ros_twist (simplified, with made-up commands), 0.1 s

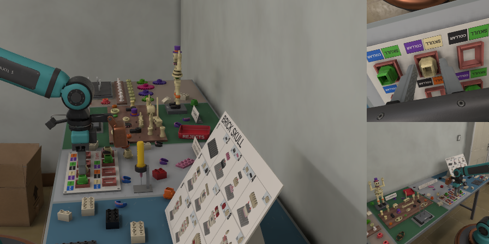R 401 0 32, 0 0 -100, -9 100 0, 37. Base. Camera 591 -1406 641, 7 94 -32, 100 -7 0

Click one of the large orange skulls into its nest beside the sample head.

twist: {linear: {x: 0.001, y: 0.000, z: 0.080}, angular: {x: 0.00, y: 0.00, z: 0.00}}
gripper: {position: 0.037}
cmd_vel: {linear: {x: 0.000, y: 0.000}, angular: {z: 0.00}}
